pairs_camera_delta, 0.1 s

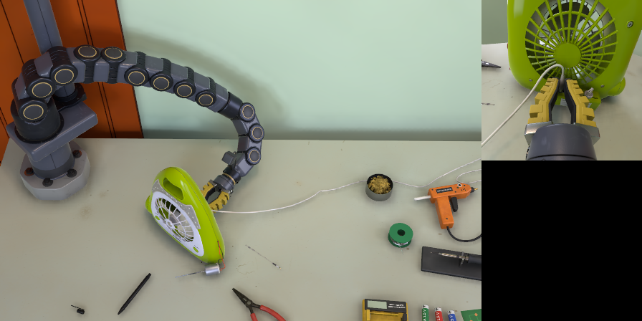R -86 110 1588, -60 69 -40, -79 -46 39, 2. Camera 1350, -2 -63 -77

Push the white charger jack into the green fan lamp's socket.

position x=+0 y=+3 z=+3 rotation rx=+0.1 ry=+0.0 rz=+0.0 grip=-2
